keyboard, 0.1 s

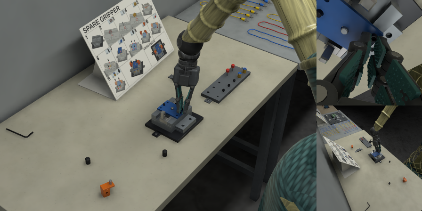R 89 1079 1331, -8 96 -28, 97 1 -24, 8. Base. Camera 1164, 0 63 78, 100 0 0

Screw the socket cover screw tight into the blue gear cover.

> a2 w2 e12 x8
